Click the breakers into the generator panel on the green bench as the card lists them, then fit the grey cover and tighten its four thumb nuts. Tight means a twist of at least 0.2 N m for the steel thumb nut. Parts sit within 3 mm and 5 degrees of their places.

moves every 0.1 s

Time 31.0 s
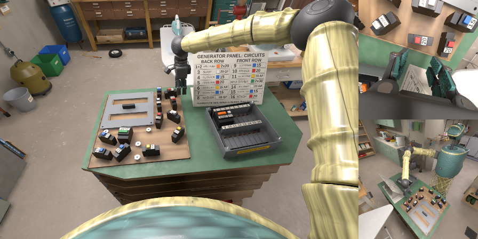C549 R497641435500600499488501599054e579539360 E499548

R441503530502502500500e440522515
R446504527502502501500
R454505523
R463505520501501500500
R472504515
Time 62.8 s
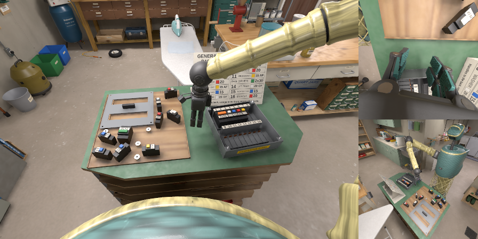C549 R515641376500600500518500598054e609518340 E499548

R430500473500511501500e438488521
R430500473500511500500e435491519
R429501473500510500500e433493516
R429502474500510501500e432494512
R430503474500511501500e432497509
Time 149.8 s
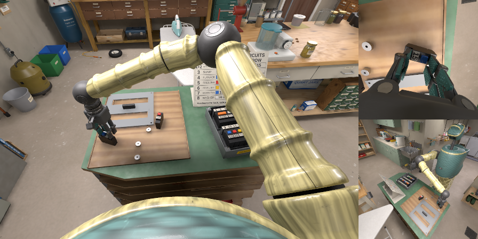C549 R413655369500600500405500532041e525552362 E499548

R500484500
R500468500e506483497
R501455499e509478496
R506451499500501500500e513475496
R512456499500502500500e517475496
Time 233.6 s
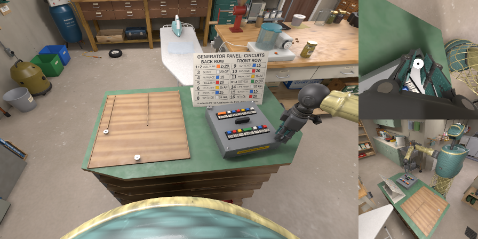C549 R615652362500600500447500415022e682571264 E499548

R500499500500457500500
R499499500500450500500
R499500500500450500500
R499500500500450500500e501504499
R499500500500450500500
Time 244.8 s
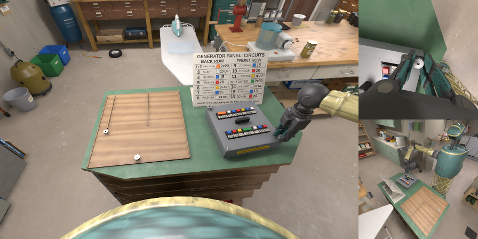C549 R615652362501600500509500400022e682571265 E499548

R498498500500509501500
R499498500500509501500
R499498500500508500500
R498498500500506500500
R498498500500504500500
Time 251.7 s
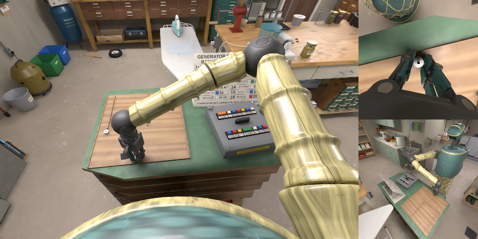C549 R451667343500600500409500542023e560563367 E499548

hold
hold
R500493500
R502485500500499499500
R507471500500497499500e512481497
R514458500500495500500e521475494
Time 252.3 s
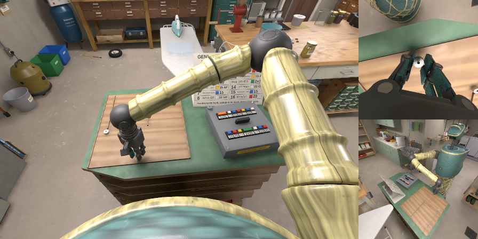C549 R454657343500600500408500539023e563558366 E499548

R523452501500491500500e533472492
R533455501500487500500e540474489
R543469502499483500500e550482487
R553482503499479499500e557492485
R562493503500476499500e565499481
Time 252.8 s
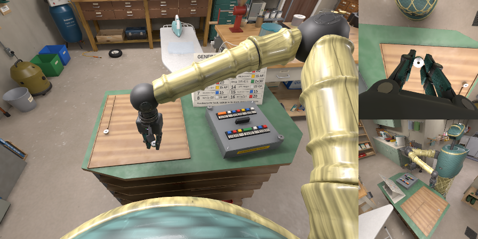C549 R476639345500600500400500509023e587546360 E499548

R568498503500473499500e571502476
R571500503499472499500e573505470
R571500503499472499500e573507464
R572501503500472499500e572508457
R571502504500472499500e570508452
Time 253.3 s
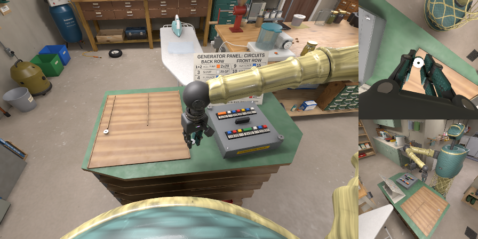C549 R515639347499600500410500457023e628549342 E499548

R568505504500473499500e564512450
R564507503500474499500e555514450
R555510502500478499500e544515455
R546512503500482499500e536515461
R536513502500486499500
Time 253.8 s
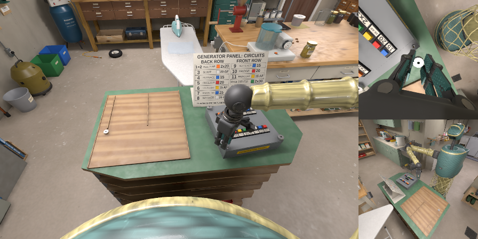C549 R546645349499600500435500424023e657557316 E499548

R526511502500489499500
R515507501500493499500
R507503500500497499500
R503501500
hold
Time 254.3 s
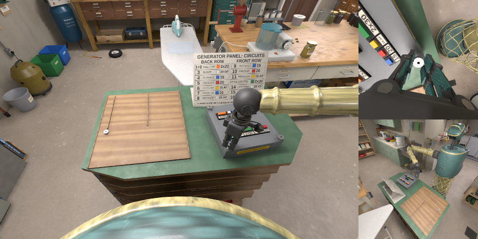C549 R553647349500600500442500419023e662560309 E499548

hold
hold
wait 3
R498502499
R497504499
R498504499
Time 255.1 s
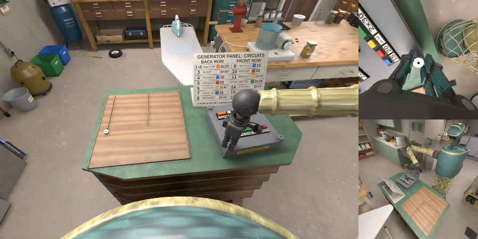C549 R552648349500600500442500419023e662560310 E499548

R499503500
R499503500
R499504500
R500504500
R500503500
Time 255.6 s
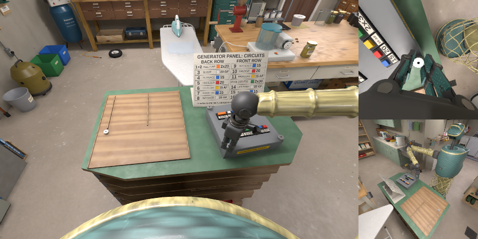C549 R552651349500600500442500419023e661560310 E499548

R500502500
hold
R499500500
hold
hold
hold
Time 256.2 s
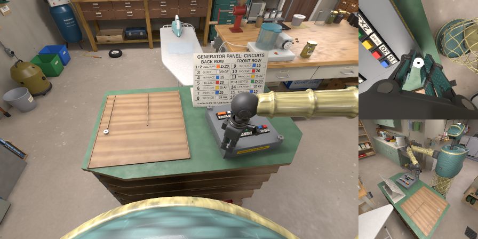C549 R552651349500600500442500419023e661561311 E499548

R500500500
R500501500
R499502500500499500500
R499503500500503500500
R499504500500521500500e501506500
R500504500500540500500e502507499
R500504500500548501500e502505498
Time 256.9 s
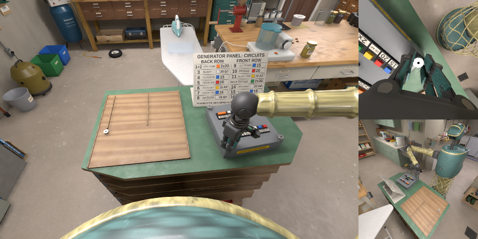C549 R552651349500600500420500440023e662562311 E499548

R499504500500550500500e500504501
R499504500500550500500e500504501
R499504500500550501500e501504499
R499504500500550501500e501504499
R498503500500550500500e500504501
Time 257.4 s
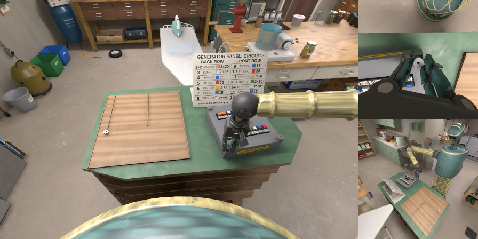C549 R552652349500600500405500530023e662563310 E499548

R498503500500550500500
R498503500500550500500e500505501
R498503500500550501500
R498503500501550501500
R498503500501550500500e501503500
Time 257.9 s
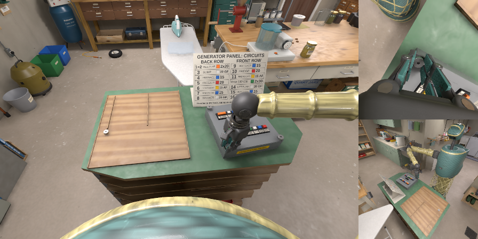C549 R552652349500600500469500595023e662564310 E499548

R498503501500550500500
R498503501500550501500e500504500
R498503501500550501500
R498503501500550500500e499505502
R498503501500550500500
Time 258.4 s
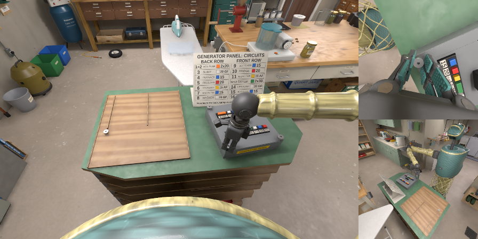C549 R552652349500600500559500581023e662565310 E499548

R498503501500550501500e500503500
R498503501500550501500
R498503502500550500500e500506501
R498503502500550500500
R498503502500550501500
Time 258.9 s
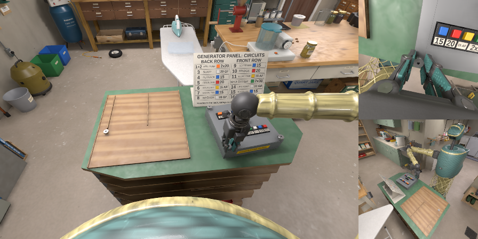C549 R552651349501600500600499499023e662566310 E499548

R499503502501550501500e501503499
R499503501501550500500
R499503502500550500500e501506500
R499503502500550501500
R499502501501549501500
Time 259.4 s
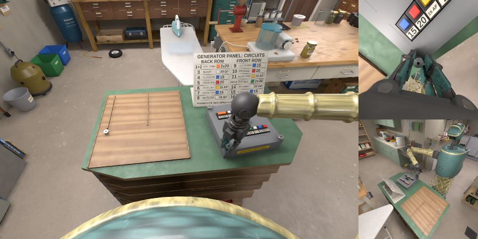C549 R552651349500600499558499418023e663567310 E499548

R499502501501549500500e500504500
R499502501500537500500
R499502501500517500500
hold
hold
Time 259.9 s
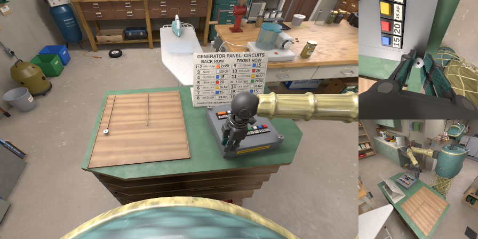C549 R552651349500600500510500400023e663568310 E499548

R499500500
hold
hold
hold
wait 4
R499501500500479500510
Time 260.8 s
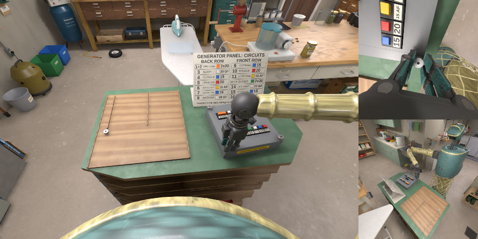C549 R552651349500600500514500401023e663568310 E499548

R499502501500458500500e501501500
R499502501500452500500
R500500499500451500500
R500499499500450500500e501498499
R499499499500450500500
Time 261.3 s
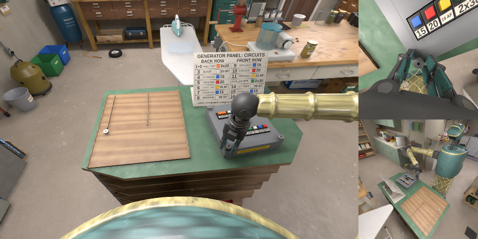C549 R552652349500600500588500452033e663567310 E499548

R500500500500451500500
R500499500500451500500e501498499
R500499500500451500500
R500500500500451500500e500499500
R499500500500450500500
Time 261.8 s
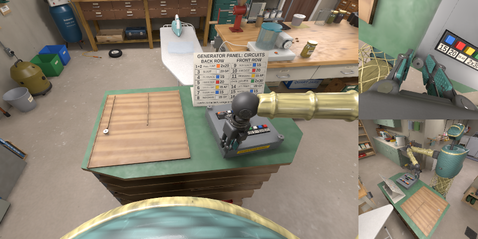C549 R552651349500600500590500543033e663565310 E499548

R499500499500450500500e499499501
R499500500501451500500
R500500500501451500500e499499500
R500500500500450500500
R499499500500451500500e500499500
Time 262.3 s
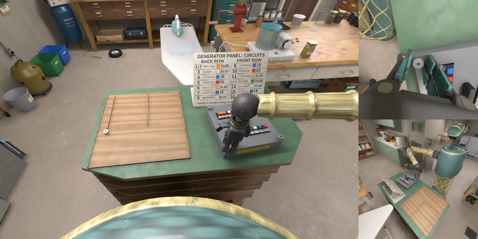C549 R552652349500600500517500599033e662564310 E499548

R499499500500451500500
R500500499500451500500e501499499
R500500500501451500500
R499500500500450500500e499499501
R499499500500450500500
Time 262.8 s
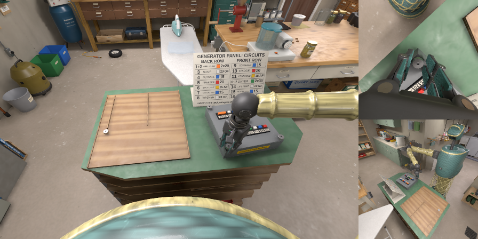C549 R552651349500600500429500571033e662563310 E499548

R500500500500451500500e501499499
R500500499501451500500
R499500500501451500500e499499501
R499499500500451499500
R500500500500451499500e499499501
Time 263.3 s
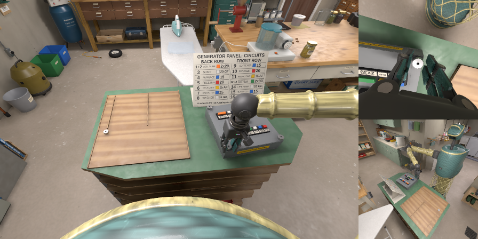C549 R552652349500600500401500484033e662562310 E499548

R500500500500451500500
R500500499500450500500e501499499
R500499500500450500500
R499500500500464500500
R499500500500485500479
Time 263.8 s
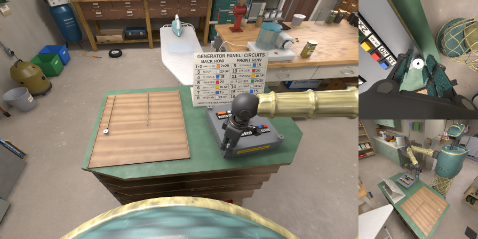C549 R552652349500600500440500420033e662561310 E499548

R499499500500510500500e502504499
R500499500500534500500
R499499500500546500500e501502500
R499499500500549500500
R499499500500550500500e502502499
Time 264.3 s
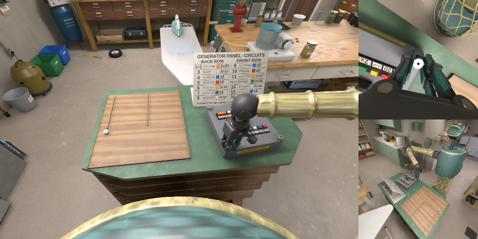C549 R552652349500600500403500475022e662562310 E499548

R499499500500550500500
R499499500500550500500e502503499
R499499500500550500500
R499499500500549500500
R499499500500549501500e500503499
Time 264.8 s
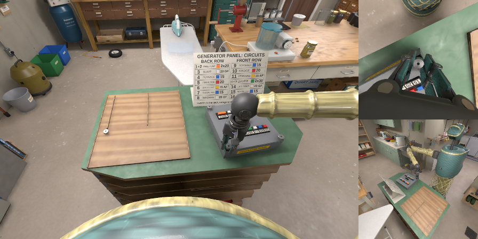C549 R552652349500600500424500565022e662562310 E499548

R499499500500550501500
R499499500500550500500e502503499
R499499500500550500500
R499499500500550500500e502503499
R499499500500549500500
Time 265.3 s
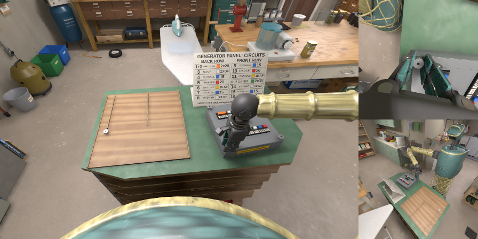C549 R552652349501600500509499600022e662564310 E499548

R499499500499549501500e501502499
R499499500499550501500
R499499500500550501500e500503499
R499499500500549501500
R499498500500549501500e501503498
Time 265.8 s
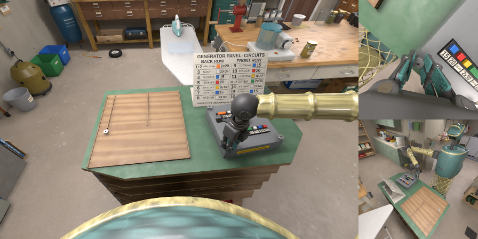C549 R552652349501600500586499551022e662565310 E499548

R499498500500550501500
R499498500500550501500e503503497
R499498500500549501500
R499498500500549501500e503503497
R499498500500550501500
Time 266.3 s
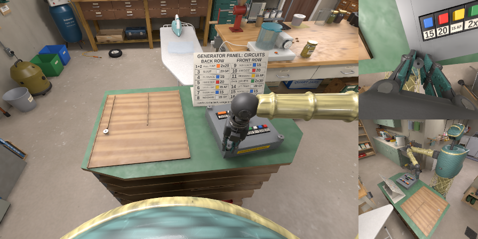C549 R552652349501600500591499459022e662566310 E499548

R499498500500550501500e503503497
R499498500501550501500
R499498500501549500500e501503499
R499498500501549500500
R499498500501544500500
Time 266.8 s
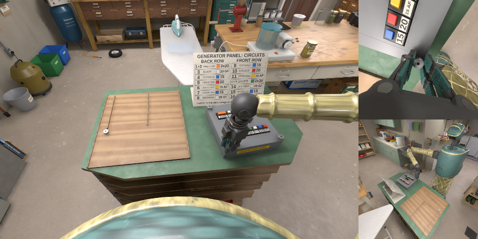C549 R552652349500600499521499402022e663568310 E499548

R499498500501524500500
R499498500501507500500
hold
hold
R499498500501479500511e501502499
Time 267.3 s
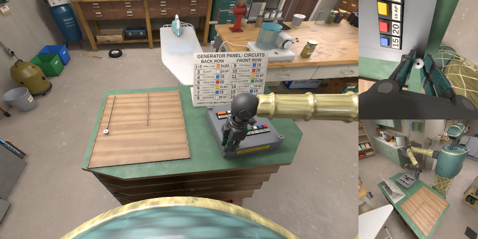C549 R552652349500600499512499401022e663567310 E499548

R499498500501458500500
R499498500501450500500e501499499
R500500499500450500500
R500501499500450500500e499499500
R500500500500450500500
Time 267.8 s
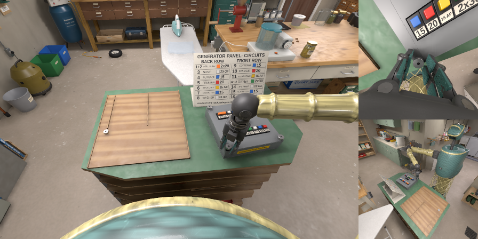C549 R552652349500600500587500451033e663567309 E499548

R500500500500451500500e501499499
R499499500500451500500
R499500500500450500500e499499501
R500500500501450500500
R500500499501451499500e499499501
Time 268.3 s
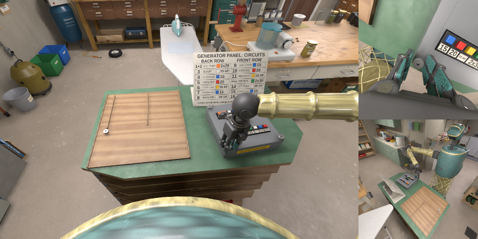C549 R552652349500600500590500543033e663565309 E499548

R499499500500451499500
R499500500500450500500e500498500
R500500500500450500500
R500499500500450500500e500499500
R499499500500451500500
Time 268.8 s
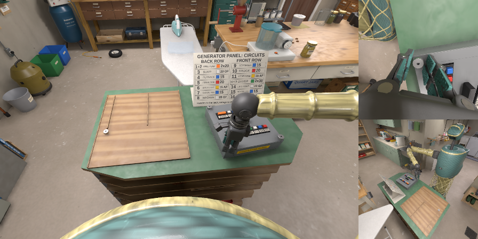C549 R552652349500600500517500599033e662565310 E499548

R499500500500451500500e500499500
R499500500501451500500
R500500499500450500500e500499500
R500499499500450500500
R500500500500451500500e500499500
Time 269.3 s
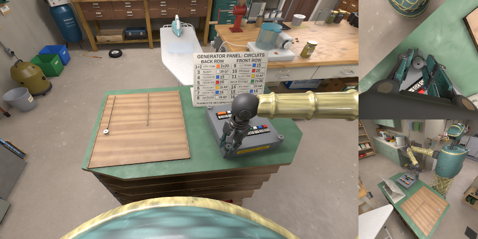C549 R552652349500600500430500571033e662563310 E499548

R499500500500451500500
R499500500500451500500e499499501
R500499500501450500500
R500499500501450500500e500499499
R500499500500451500500
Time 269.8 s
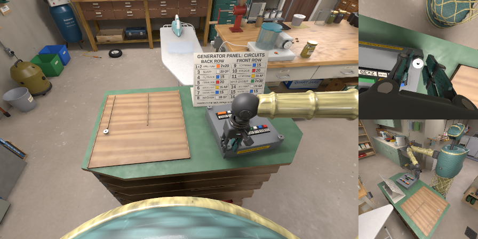C549 R552652349500600500401500484033e662562310 E499548

R499500500500451500500e500499500
R499500500500450500500
R500500499500451500500e498499501
R500499500500464500500
R499500500500484500478
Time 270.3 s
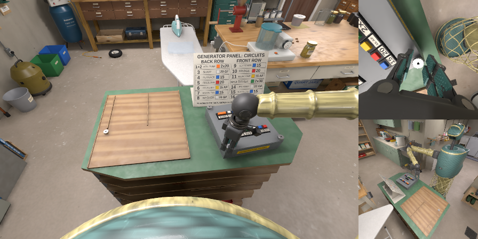C549 R552652349500600500443500418033e662562310 E499548

R499500500500510500500
R499500500500534500500e500503500
R499499500500546500500
R499499500500550500500e500503500
R499499500500550500500
